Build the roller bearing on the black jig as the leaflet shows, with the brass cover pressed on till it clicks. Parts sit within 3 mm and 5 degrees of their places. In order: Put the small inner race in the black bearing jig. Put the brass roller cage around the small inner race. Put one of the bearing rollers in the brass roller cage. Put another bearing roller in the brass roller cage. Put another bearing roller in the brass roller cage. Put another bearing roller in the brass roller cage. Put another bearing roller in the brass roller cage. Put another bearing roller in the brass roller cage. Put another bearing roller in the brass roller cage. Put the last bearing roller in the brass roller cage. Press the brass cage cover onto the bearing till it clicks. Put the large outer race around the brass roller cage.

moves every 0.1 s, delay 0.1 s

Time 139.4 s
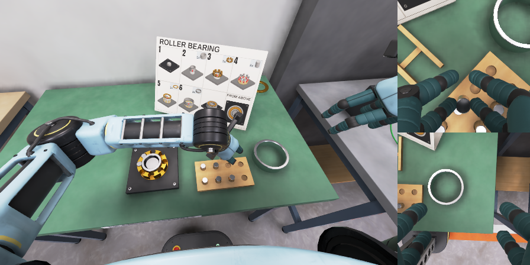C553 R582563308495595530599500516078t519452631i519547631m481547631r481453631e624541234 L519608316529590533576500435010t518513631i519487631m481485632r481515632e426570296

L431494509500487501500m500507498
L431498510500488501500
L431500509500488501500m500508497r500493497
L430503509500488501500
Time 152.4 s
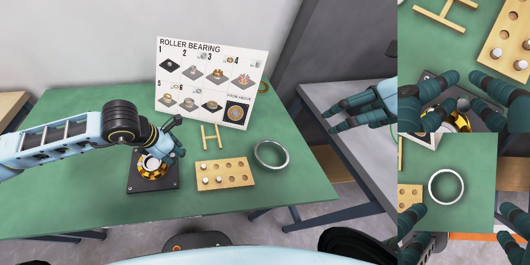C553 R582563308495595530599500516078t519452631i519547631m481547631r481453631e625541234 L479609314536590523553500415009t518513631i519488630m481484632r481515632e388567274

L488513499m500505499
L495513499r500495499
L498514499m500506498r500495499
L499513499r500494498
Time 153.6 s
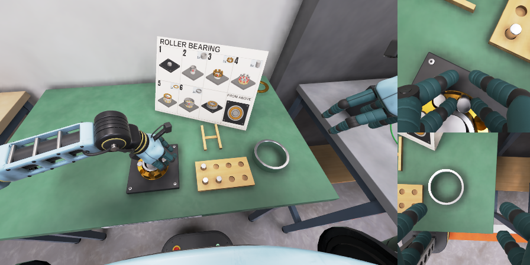C553 R582563308495595530599500516078t519452631i519547631m481547631r481453631e625541234 L473616314536591523552500415010t518513631i519487631m481485632r481515632e385569268

L500499499t500514500i500487500m500492497r500508497
L500495499500501500500m500490498r500510498
L502490498m500491500r500509500
L511485495t500501500m500494501
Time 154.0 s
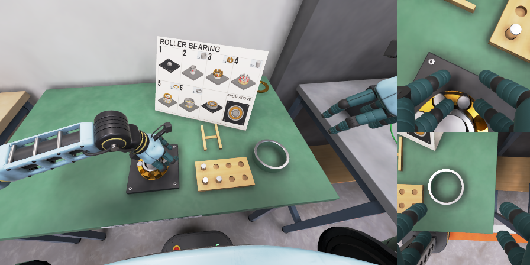C553 R582563308495595530599500516078t519452631i519547631m481547631r481453631e625541234 L473616314536591522552500415035t518526631i519475631m481478630r481523630e385568269

L526482491500501500500r500503501
L542483486500502500500m500499501
L554486482
L560491480500502500500
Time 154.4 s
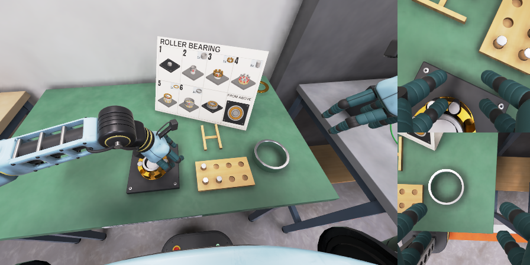C553 R582563308495595530599500516078t519452631i519547631m481547631r481453631e625541234 L482611312536591522551500414037t518526631i519474631m481474631r481527631e392569277

L563496479500502500500
L563501479500503500500
L562505479500503500500
L557510481
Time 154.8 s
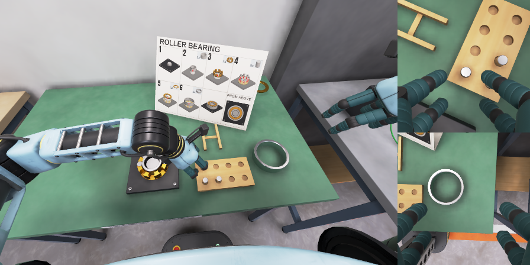C553 R582563308495595530599500516078t519452631i519547631m481547631r481453631e625541234 L502610306536591520549500413037t518526631i519474631m481474631r481527631e409572289

L549516483500502499500
L536521487500502499500
L521522491500502499500
L510518495
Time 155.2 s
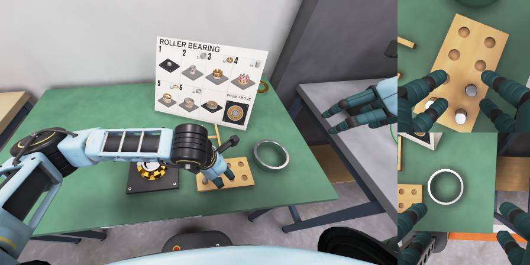C553 R582563308495595530599500516078t519452631i519547631m481547631r481453631e624541234 L516614301536591519547500412037t518526631i519474631m481474631r481527631e420575293

hold
L500505499
hold
hold
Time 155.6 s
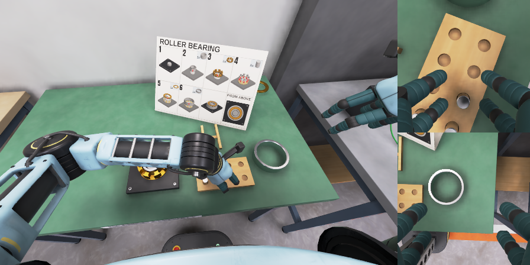C553 R582563308495595530599500516078t519452631i519547631m481547631r481453631e625541234 L519618300537591519546500411037t518526631i519474631m481474631r481527631e423577292

hold
L499508499t500494500i500506500m500506500r500495500
L498515499t500488500i500512500m500512500r500489500
L498516499t500488500i500512500m500512500r500489500
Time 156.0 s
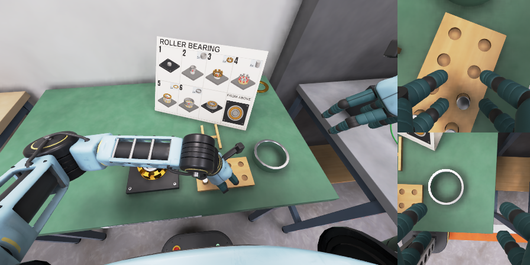C553 R582563308495595530599500516078t519452631i519547631m481547631r481453631e625541234 L519621300537591519546500411026t518521631i519479631m481478631r481523631e422578292

Lt500494500i500506500m500505500r500490500
L499504499t500497500i500504500m500504500r500496500
Lt500498499i500503499m500503499r500499499
Lt500494498i500509497m500509497r500493497
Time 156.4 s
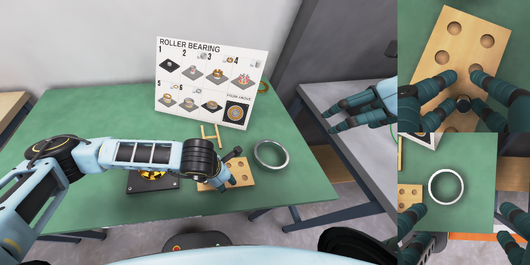C553 R582563308495595530599500516078t519452631i519547631m481547631r481453631e625541234 L519623300537591519546500411013t518514631i519486631m481484631r481516631e422579291

Lt500491496i500514494m500515494r500486494
Lt500489495i500516492m500519491r500482492
Lt500493497i500511494m500517492r500484493
L499496499t500506503i500492504m500501501r500498501
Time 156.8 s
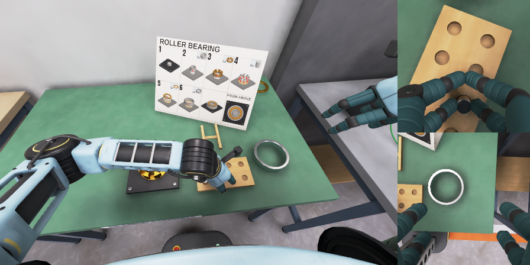C553 R582563308495595530599500516078t519452631i519547631m481547631r481453631e625541234 L519623300537591519546500411000t518507628i519495627m481486630r481515630e422579291

L499489499i500492504r500497501
L496476500
L491462500m500503500r500495500
L478457502m500504499
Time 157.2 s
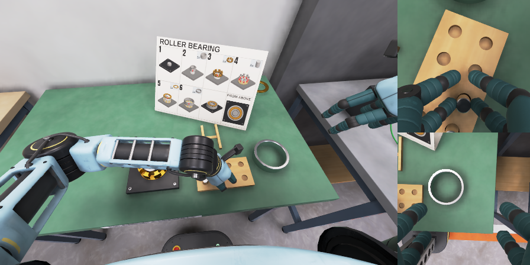C553 R582563308495595530599500516078t519452631i519547631m481547631r481453631e625541234 L518619300537591519546500411008t518513631i519488631m481484632r481515632e422578292

L461461503i500499500m500505499r500495499
L446472506m500505498
L436483507m500506498r500494498
L431493508
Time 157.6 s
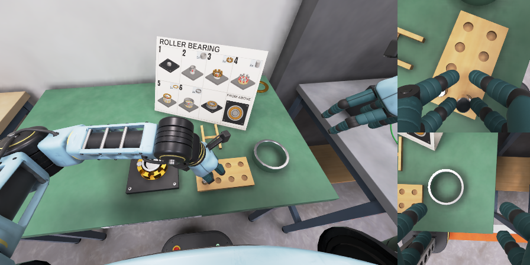C553 R582563308495595530599500516078t519452631i519547631m481547631r481453631e625541234 L504607302537591519546500411010t518513631i519487631m481485632r481515633e408571289

L430499507m500506498
L431504507m500507497r500493497
L434508507
L443512506m500508497
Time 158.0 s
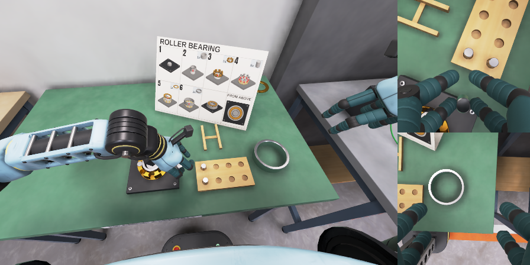C553 R582563308495595530599500516078t519452631i519547631m481547631r481453631e625541234 L485607305538591519546500411010t518513631i519487631m481485632r481515632e393569279

L457514504m500508497r500493497
L473514502r500492497
L487514501m500509497r500492496
L495512500
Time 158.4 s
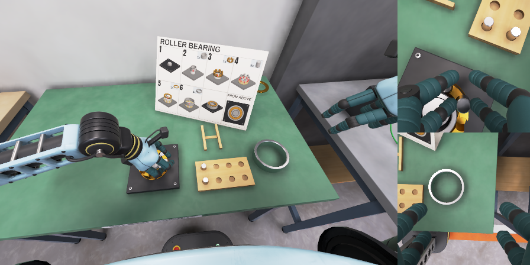C553 R582563308495595530599500516078t519452631i519547631m481547631r481453631e625541234 L472611306538591519546500411010t518513631i519487631m481485632r481515632e382566265

L498511500m500509496r500491496
L499508499
Lm500510496
Lr500490497
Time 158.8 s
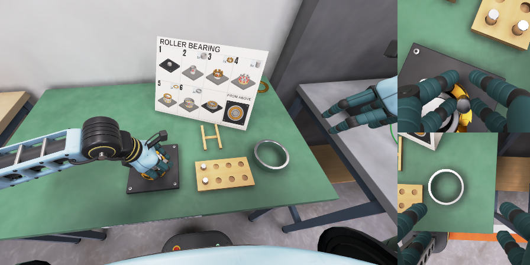C553 R582563308495595530599500516078t519452631i519547631m481547631r481453631e625541234 L471615306537591519546500411010t518513631i519487631m481485631r481515631e381567264

hold
Lm500511496r500490496
Lr500489496
hold
hold
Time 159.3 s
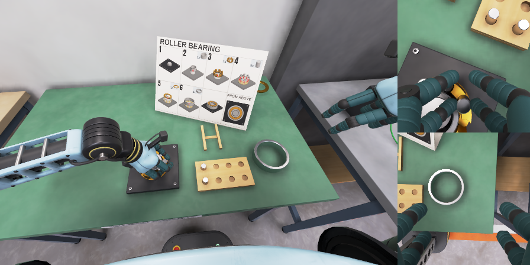C553 R582563308495595530599500516078t519452631i519547631m481547631r481453631e625541234 L471615306537591519546500411010t518513631i519487631m481485631r481515631e381567264

Lm500512496r500489496
L500499499r500488496
hold
Lm500513496
L500500499
Lr500487495
Lm500513495
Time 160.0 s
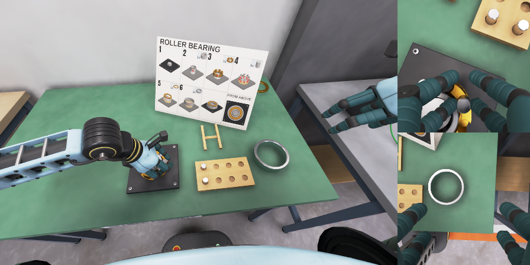C553 R582563308495595530599500516078t519452631i519547631m481547631r481453631e625541234 L471615306537591519546500411010t518513631i519487631m481486632r481515632e382567264

Lt500506500i500494500m500508496r500492496
L500499499t500514500i500486500m500498497r500502497
L500498499t500512500m500496497r500504497
L501493499m500494498r500505498
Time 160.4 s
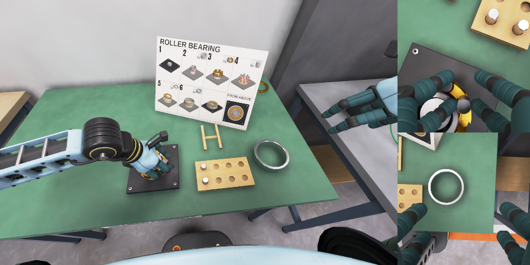C553 R582563308495595530599500516078t519452631i519547631m481547631r481453631e625541234 L472615306537591519546500411031t518524631i519477631m481484630r481517630e382567264

L504488499500499500500m500493500r500507500
L518484502500498500500m500492502r500508502
L533484504500496500500m500494502
L549488507500495500500
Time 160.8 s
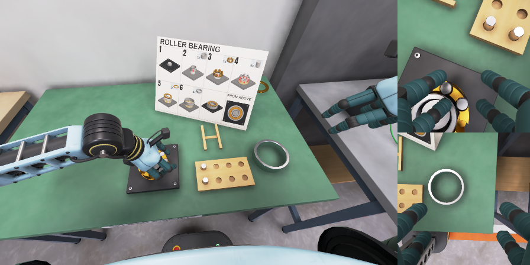C553 R582563308495595530599500516078t519452631i519547631m481547631r481453631e625541234 L476611307537591520548500412037t518526631i519473631m481476631r481524630e385568269

L558493508500494500500
L562500508501494500500
L561505508501494500500m500499500r500501500
L553514506501495500500
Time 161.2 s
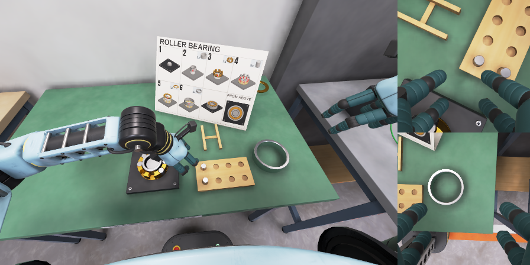C553 R582563308495595530599500516078t519452631i519547631m481547631r481453631e625541234 L492610310535591521552500415037t518526631i519473631m481474631r481526631e396571281

L542520505501495499500
L527523503501496499500
L514522501501497499500
L505515500
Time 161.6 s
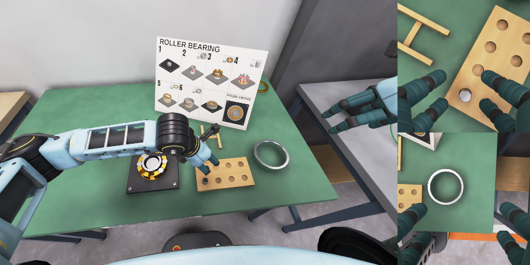C553 R582563308495595530599500516078t519452631i519547631m481547631r481453631e625541234 L506616312533591523557500418037t518526631i519473631m481474631r481526631e412576289

L501508499
hold
hold
hold
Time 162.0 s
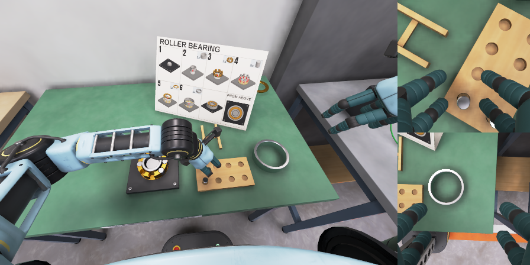C553 R582563308495595530599500516078t519452631i519547631m481547631r481453631e625541234 L506619312534591524558500418037t518526631i519473631m481474631r481526631e412577289

L499508499t500493500i500506500m500506500r500494500
L498515499t500487500i500512500m500512500r500488500
L498516498i500512500m500512500
L498511499t500494500i500505500m500505500r500495500
Lt500497500i500505500m500504500r500495500
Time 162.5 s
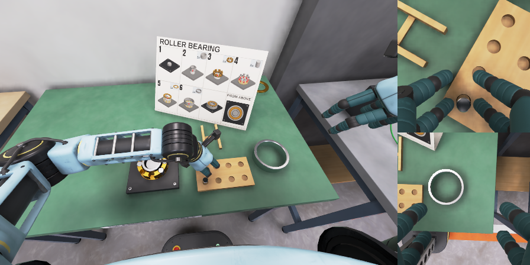C553 R582563308495595530599500516078t519452631i519547631m481547631r481453631e625541234 L506622312534591524558500418017t518516631i519482631m481483631r481518631e412578288

Lt500496498i500505498m500505498r500495498
Lt500492496i500511495m500512495r500489495
Lt500501500i500501500m500503500r500497500
hold
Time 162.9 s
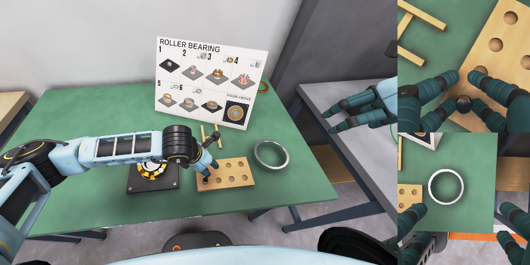C553 R582563308495595530599500516078t519452631i519547631m481547631r481453631e625541234 L506623312534591524558500418005t518510630i519489630m481485631r481515631e412578288

Lt500504502
L500495499m500503500r500496500
L500487499m500504499r500495499
L495473498500502500500
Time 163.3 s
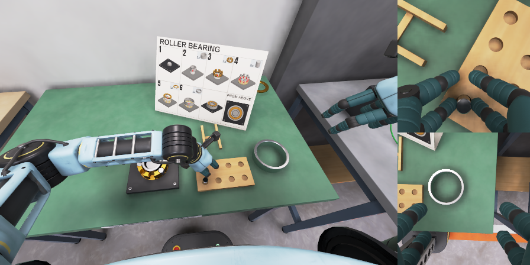C553 R582563308495595530599500516078t519452631i519547631m481547631r481453631e625541234 L506623312534591524558500418009t518513631i519488631m481485632r481516632e412578288

L487458496500506500500m500505498r500495498
L471455492500511500500m500506498r500494498
L453462488500514500500
L438476484500515500500m500506498r500494498
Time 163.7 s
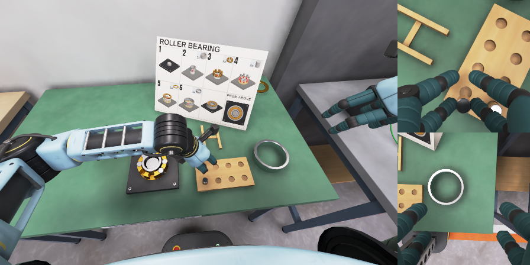C553 R582563308495595530599500516078t519452631i519547631m481547631r481453631e624541234 L503613311535591522554500416010t518513631i519487631m481485632r481515632e408573288

L429488482500515500500m500507498r500493498
L427498482500514500500
L428506482499515501500m500507497
L438511484499513501500m500508497r500492497
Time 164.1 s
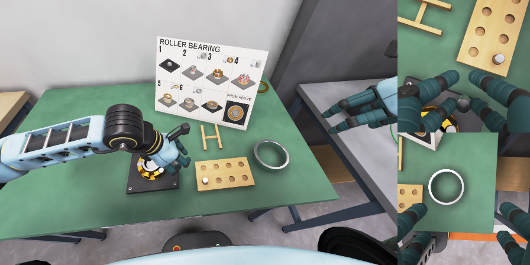C553 R582563308495595530599500516078t519452631i519547631m481547631r481453631e625541234 L480607305539591516538501407010t518513631i519487631m481485632r481515632e385567269

L453513488499510501500
L471514492499506500500m500508497
L485514496m500509497
L494513498500502500500r500491496
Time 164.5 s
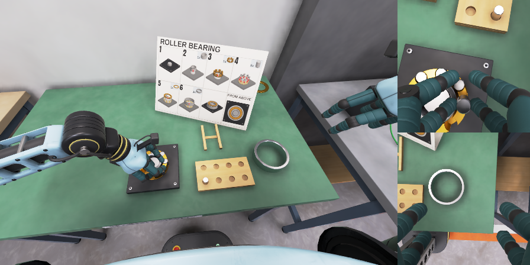C553 R582563308495595530599500516078t519452631i519547631m481547631r481453631e625541234 L466611302540591512528500404010t518513631i519487631m481485632r481515632e378564258

L497512498500501501500m500509496
L499508499m500510496
L499504499r500490497
hold
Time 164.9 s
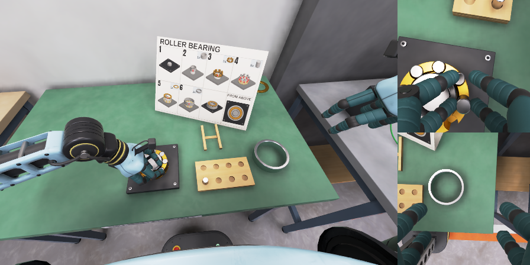C553 R582563308495595530599500516078t519452631i519547631m481547631r481453631e625541234 L465615302540591511526500403010t518513631i519487631m481485631r481515631e377564256

Lm500510496
L500500499m500511496r500489496
hold
Lt500506500i500493500m500505496r500495496
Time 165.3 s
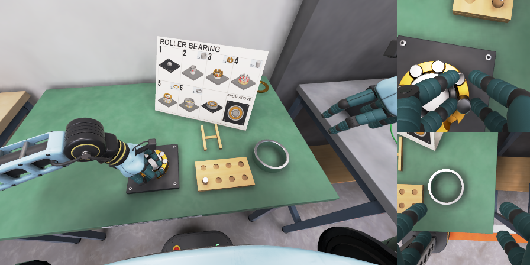C553 R582563308495595530599500516078t519452631i519547631m481547631r481453631e625541234 L465615302540591511526500404010t518513631i519487631m481485631r481515632e377564256

Lt500514500i500486500m500496497r500504497
L500498499m500493497r500506497
L502492499500499500500m500492498r500508498
L507486498500498500500m500492501r500508501
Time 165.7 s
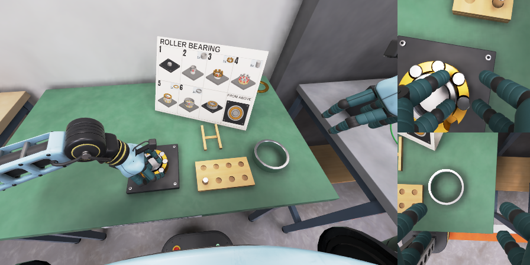C553 R582563308495595530599500516078t519452631i519547631m481547631r481453631e625541234 L465615302540591511526500404034t518525631i519476631m481481629r481519629e377564256

L524483497500495500500m500494502r500506502
L543483496500492500500r500504502e524509541
L560488495500490500500e538515556
L568493495500489500500m500499501
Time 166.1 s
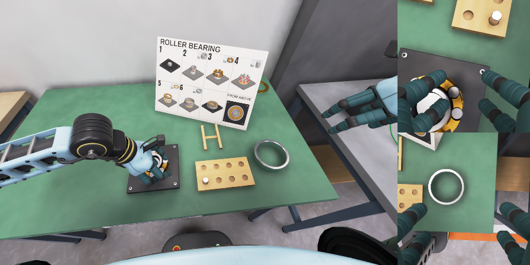C553 R582563308495595530599500516078t519452631i519547631m481547631r481453631e625541234 L476610301538591513533500406038t518527631i519473631m481474630r481526631e383567267

L572499495500489500500
L571505494500489500500
L564513494501489500500
L554520494501490500500
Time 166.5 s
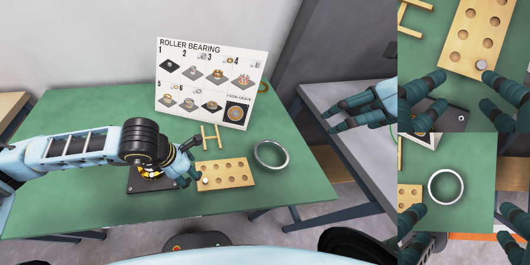C553 R582564308495595530599500516078t519452631i519547631m481547631r481453631e625541234 L495611300536592517543500410038t518527631i519473631m481474631r481526631e397572281

L537523496501492499500
L521523497501494499500
L508517498
hold
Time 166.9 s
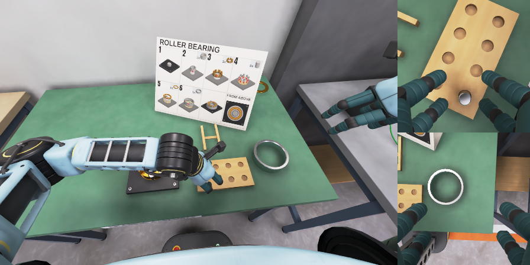C553 R582564308495595530599500516078t519452631i519547631m481547631r481453631e624541234 L507617299534592521551500414038t518527631i519473631m481474631r481526631e412577288

hold
hold
L500500499
hold
L499504499t500488500i500511500m500512500r500489500
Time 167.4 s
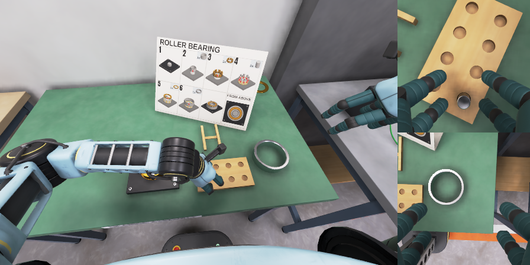C553 R582564308495595530599500516078t519452631i519547631m481547631r481453631e625541234 L508619299534591521552500414038t518527631i519473631m481474631r481526631e413579288

L499511499499500500500i500512500
L499515499t500489500i500512500m500511500r500489500
L499512499t500497499i500505499m500506499r500495499
L499507499t500497500i500503500m500503500r500497500
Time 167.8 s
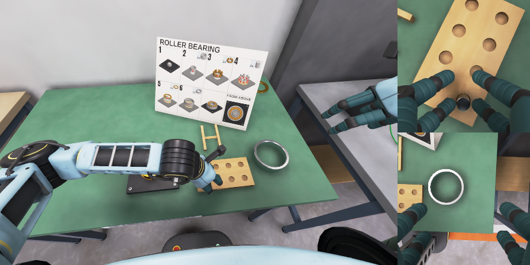C553 R582564308495595530599500516078t519452631i519547631m481547631r481453631e625541234 L508622299534592521552500414014t518515631i519485631m481485631r481516631e413580287

Lt500496499i500505498m500507498r500494498
Lt500492497i500512495m500514494r500487495
Lt500489495i500517492m500520491r500481491
Lt500492496i500513494m500518492r500482492
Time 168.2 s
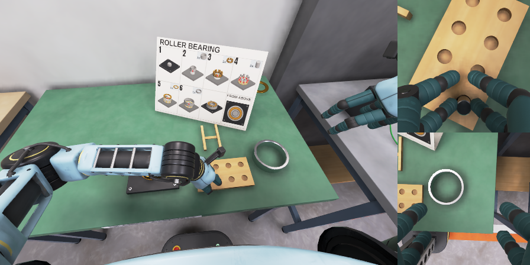C553 R582564308495595530599500516078t519452631i519547631m481547631r481453631e625541234 L508624299534592520552500414004t518510630i519490629m481486631r481515631e412580287

Lt500496498i500507497m500517493r500483493
Lt500502501i500498501m500508497r500492497
Rt500498501i500503501m500503501r500497501 Lt500505502i500493503m500503499r500497499
Rt500491501i500509501m500509501r500491501 L499500499
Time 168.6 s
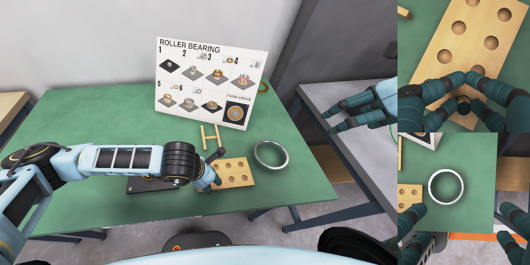C553 R582564308495595530599500516079t519452631i519548631m481548631r481452631e625541234 L508624299534592520552500414000t518509629i519493628m481486631r481515631e412580287

Rt500486500i500515500m500515500r500485500 Li500496502r500496499
Rt500485499i500515499m500515499r500485499
Ri500511499r500489499
hold
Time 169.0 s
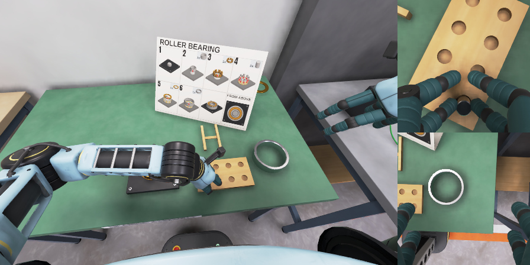C553 R582564308495595530599500516109t519437631i519562631m481563631r481438631e625541234 L508624299534592520552500414007t518512630i519489630m481485631r481515631e412580287

Rm500502500
hold
Rt500506500i500494500m500493500r500506500 L499499499t500498499i500503498m500507497r500493497
Rt500513500i500488500m500488500r500512500 L499492499t500494497i500510495m500514494r500486494
Rt500513500i500488500m500488500r500512500 L498482499t500491496i500514493m500519492r500481492
Rt500512500i500489500m500489500r500511500 L493467500
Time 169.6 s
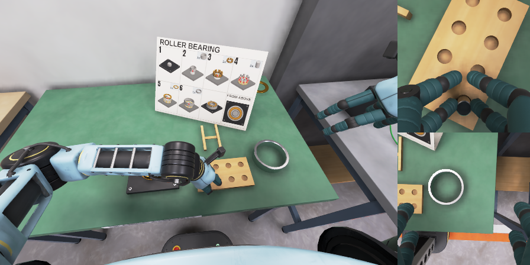C553 R582564308495595530599500516098t519443631i519558631m481558631r481442631e625541234 L508623299534592520552500414000t518508628i519494627m481486630r481515630e412579287

Rt500513496i500489500m500489500r500511500 L483457501500501500500t500497499i500504498m500514494r500486494
Rt500513490i500489497m500489496r500511497 L466458503500502500500t500504502i500494503m500504499r500496499
Rt500517484i500489492m500489491r500511492 L449467505t500505502i500493503m500503499r500497499
Rt500515485i500486485m500485484r500514485 L436479506500502500500t500504502
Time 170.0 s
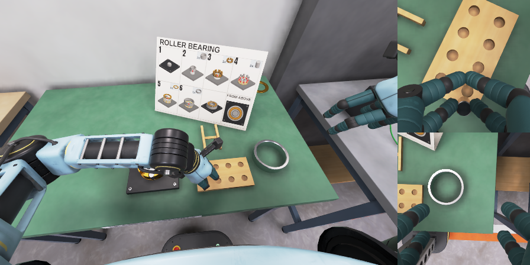C553 R582564308495595530599500516072t519458627i519547631m481546631r481453631e624541234 L503612300535592520551500414000t518508628i519494627m481486631r481515630e409575288

Rt500511489i500485484m500485484r500515484 L430489507500503500500t500497499i500504498m500511496r500489496
Rt500507493i500487486m500488487r500513486 L428496506t500491496i500512494m500518492r500482492
Rt500502497i500491490m500491491r500509490 L428501507500503501500t500491496i500513494m500519492r500481492
Rt500502498i500497496m500497496r500503496 L429506506i500509496r500482492
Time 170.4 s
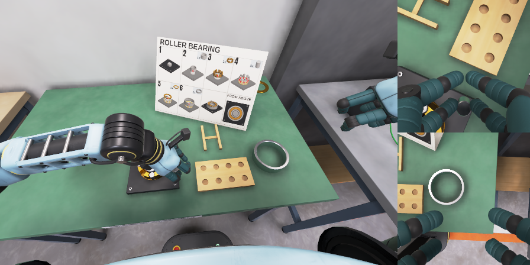C553 R582564308495595530599500516039t519474611i519530615m481529614r481470615e625541234 L483607302536591519549499413000t518508628i519494627m481486631r481514630e390569275

Ri500498498m500498498r500502498 L434510507501502501500t500501501i500499501m500509497r500491497
Ri500498499m500498499r500502499 L447512505501502500500t500505502i500493503m500503499r500497499
Rt500506497i500491496m500491496r500509496 L463514503t500505502
Rt500502499i500498499m500498499r500502499 L479514501t500505502i500493503m500501500r500498501
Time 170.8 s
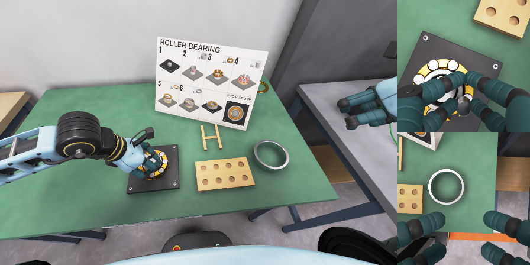C553 R582564308495595530599500516033t519476609i519525610m481525610r481475610e625541234 L462609305536591519547500412000t518509629i519493628m481486631r481515631e377562255

Rt500499501m500501500 L491514500t500502502i500496502m500502500
Rm500503501 L497514500500500501500t500501501r500496500
L499514499
L500510499m500504499r500496499
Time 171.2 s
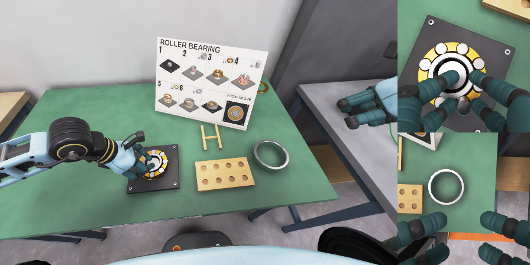C553 R582564308495595530599500516030t519477609i519523609m481523609r481477609e625541234 L457615305536591519546500411010t518513631i519487631m481485632r481515632e375562250

Lr500495499
hold
Lm500505499r500495498
Lr500494498
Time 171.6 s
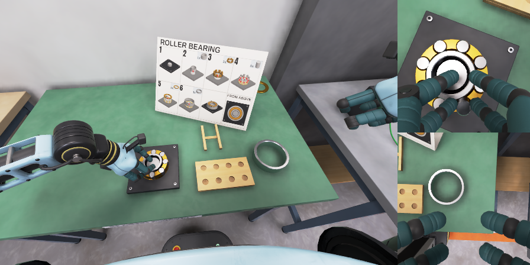C553 R582564308495595530599500516030t519477609i519523609m481523609r481477609e625541234 L457616305536591519546501411010t518513631i519487631m481485632r481515632e375562251

hold
Lt500512500i500488500m500493499r500507498
L500501499t500513500i500486500m500489499r500511498
L500497499499499500500m500487499r500512498
